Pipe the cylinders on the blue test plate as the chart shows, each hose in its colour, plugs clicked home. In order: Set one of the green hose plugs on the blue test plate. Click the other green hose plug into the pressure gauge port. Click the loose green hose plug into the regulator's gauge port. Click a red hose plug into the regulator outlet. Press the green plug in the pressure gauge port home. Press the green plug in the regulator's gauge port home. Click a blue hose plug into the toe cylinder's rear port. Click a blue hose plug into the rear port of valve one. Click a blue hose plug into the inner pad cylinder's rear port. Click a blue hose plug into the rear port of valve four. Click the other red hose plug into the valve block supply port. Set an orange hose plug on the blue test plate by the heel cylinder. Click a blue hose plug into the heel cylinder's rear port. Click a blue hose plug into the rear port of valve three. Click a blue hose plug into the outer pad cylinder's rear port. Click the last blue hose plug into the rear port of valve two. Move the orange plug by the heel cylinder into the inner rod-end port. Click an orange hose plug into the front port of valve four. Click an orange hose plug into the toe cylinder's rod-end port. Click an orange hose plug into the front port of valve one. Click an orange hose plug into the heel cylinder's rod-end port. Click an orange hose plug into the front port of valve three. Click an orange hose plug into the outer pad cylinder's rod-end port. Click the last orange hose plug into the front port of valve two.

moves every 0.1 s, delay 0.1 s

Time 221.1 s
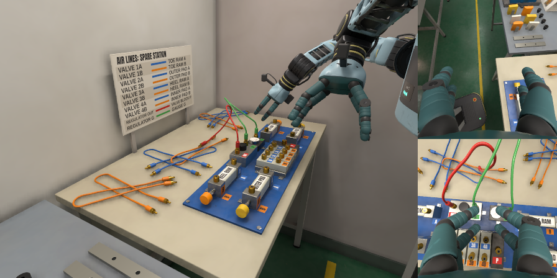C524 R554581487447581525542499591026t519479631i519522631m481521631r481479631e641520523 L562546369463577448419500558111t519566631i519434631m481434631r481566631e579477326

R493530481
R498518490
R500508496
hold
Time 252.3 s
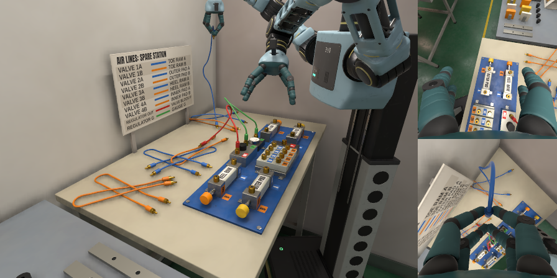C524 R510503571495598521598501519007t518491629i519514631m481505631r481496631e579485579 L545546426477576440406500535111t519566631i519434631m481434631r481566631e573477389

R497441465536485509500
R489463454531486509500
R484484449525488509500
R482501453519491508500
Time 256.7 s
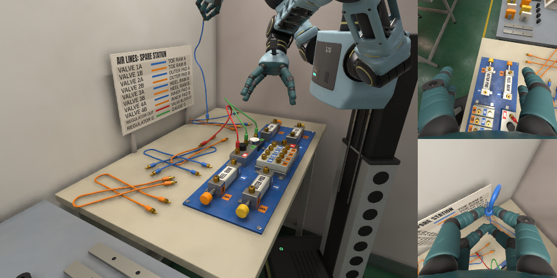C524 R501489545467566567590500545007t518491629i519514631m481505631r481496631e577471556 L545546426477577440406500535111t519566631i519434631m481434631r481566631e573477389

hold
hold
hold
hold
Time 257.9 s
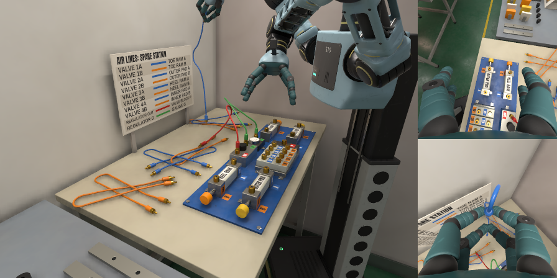C524 R501492545467566567590500544007t518491629i519514631m481505631r481496631e577471556 L545546426477577440406500535111t519566631i519434631m481434631r481566631e573477389

R521559491499501499500t501528482i499455462
R530567488498503498500
R540569484496504498500
R547568481496505498500
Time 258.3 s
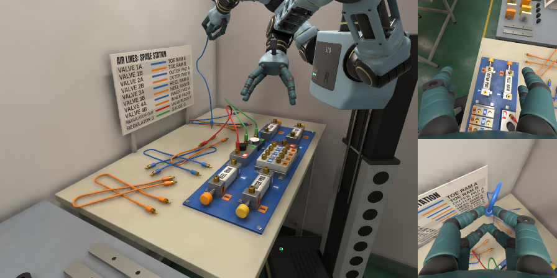C524 R508511542468567567590500543007t519490629i519514631m481505631r481496631e577473561 L545546426477577440406500535111t519566631i519434631m481434631r481566631e573477389

R553564479495505498500e496506506
R556561478495506497500e494504500
R558559478495506497500
R558559478495506497500
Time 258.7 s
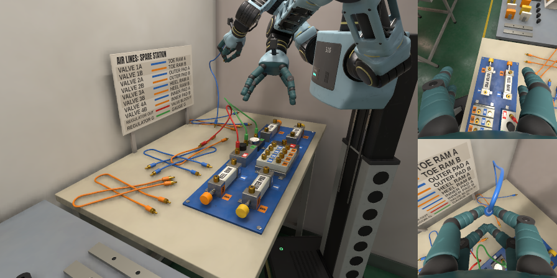C524 R524533535472570565592501539007t519490629i519514631m481505631r481496631e576475564 L545546426477577440406500535111t519566631i519434631m481434631r481566631e573477389

R558560478495507497500
R556561478495507497500
R555562479495506497500e476511474
R553564479495506497500e472514468
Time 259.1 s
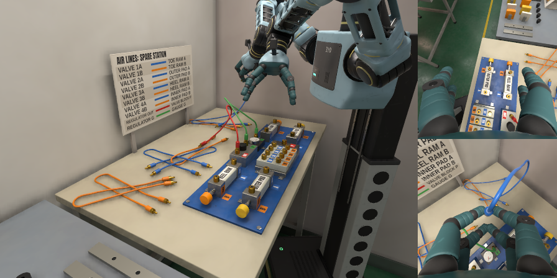C524 R543553528478574564595501532007t519490629i519514631m481505631r481496631e571477560 L545546426477577440406500535111t519566631i519434631m481434631r481566631e573477389

R551566480495506497500e470519462
R549568481495505498500
R544568483496504498500
R539565486496503498500
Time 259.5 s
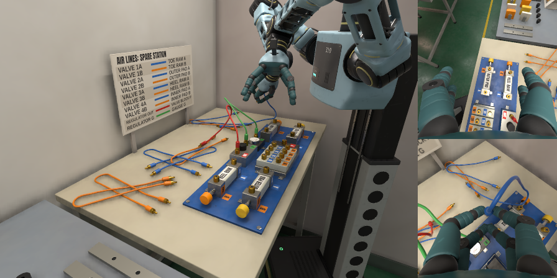C524 R559575521482577562596500527007t519490629i519514631m481505631r481496631e561483547 L545546426477577440406500535111t519566631i519434631m481434631r481566631e573477389

R528553490
R519539493
R511523496
R506512499
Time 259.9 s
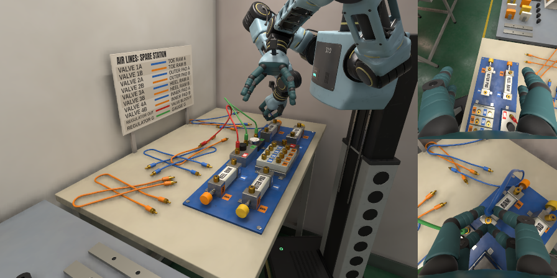C524 R568592518485578561597500525007t519490629i519514631m481505631r481496631e553494533 L545546426477577440406500535111t519566631i519434631m481434631r481566631e573477389

R503505500499500500500
hold
hold
R501500500
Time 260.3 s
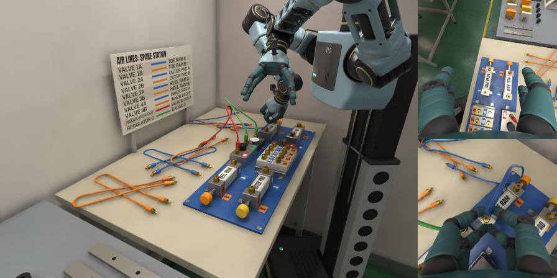C524 R569594517485579560597500525007t519490629i519514631m481505631r481496631e552496531 L545546426477577440406500535111t519566631i519434631m481434631r481566631e573477389

hold
Rt499528482i500455460
R501501500
R500503499499500499500
R500505498498500497500
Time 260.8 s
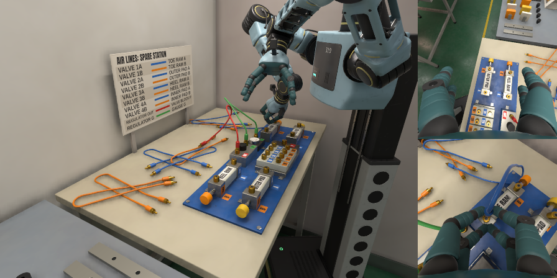C524 R569594517485579560597500525007t519490629i519514630m481505631r481496631e552496531 L545546426477577440406500535111t519566631i519434631m481434631r481566631e573477389

R499508496497500494500
R500509496496500493500
R500508496496500494500
R500506497
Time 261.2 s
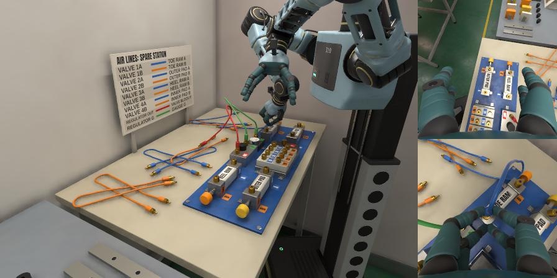C524 R568597516490581557597494525007t518490629i519514630m481505631r481496631e551498533 L545546426477577440406500535111t519566631i519434631m481434631r481566631e573477389

hold
hold
hold
hold
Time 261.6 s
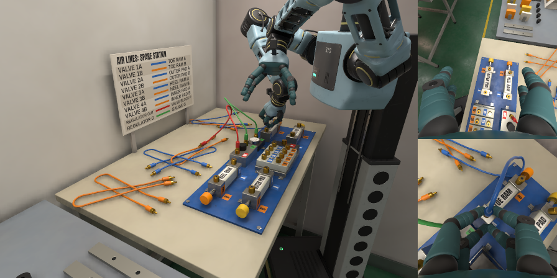C524 R568598515492583556597493525007t518490629i519514630m481505631r481496631e551499534 L545546426477577440406500535111t519566631i519434631m481434631r481566631e573477389

R501500501502500500500
R501500502503500500500
R501501502
R501502501
R501503501
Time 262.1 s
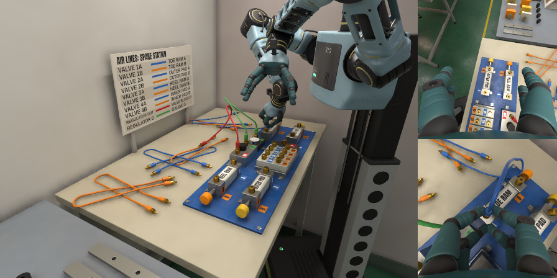C524 R568599516492581558597492525007t518490629i519514630m481505631r481496631e550500533 L545546426477577440406500535111t519566631i519434631m481434631r481566631e573477389

R501504500
R501505500
R501506500
hold
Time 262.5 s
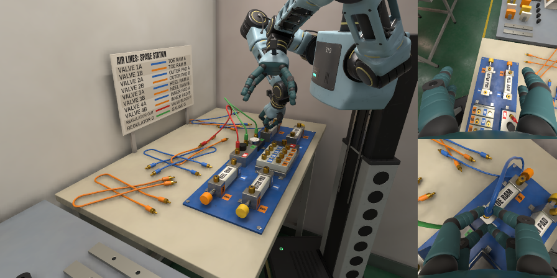C524 R568600516492581558597492525007t518490629i519514630m481505631r481496631e550501532 L545546426477577440406500535111t519566631i519434631m481434631r481566631e573477389

hold
hold
hold
R501503502
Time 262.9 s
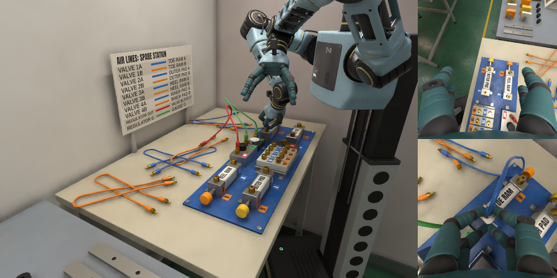C524 R568600516491581558597493525007t519490629i519514630m481505631r481496631e550501532 L545546426477577440406500535111t519566631i519434631m481434631r481566631e573477389

R501505502
R501507502
R501508501
R501508501
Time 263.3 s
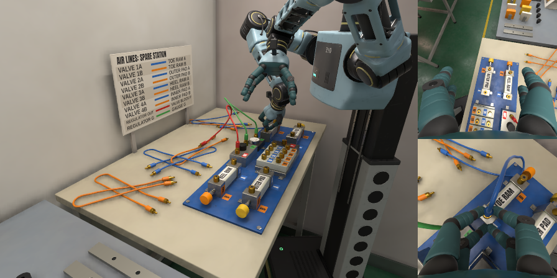C524 R568601516491581558597492525007t519490629i519514630m481505631r481496631e550502531 L545546426477577440406500535111t519566631i519434631m481434631r481566631e573477389

R501509501
R501510502
R501510502t500530480i500456464
hold
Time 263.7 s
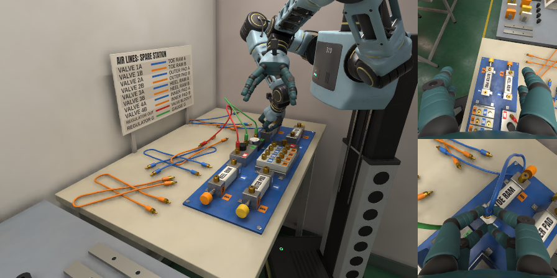C524 R568603516491580559597492525007t519491629i519514630m481505631r481496631e549503530 L545546426477577440406500535111t519566631i519434631m481434631r481566631e573477389

hold
R501503502
R501500502
hold
hold
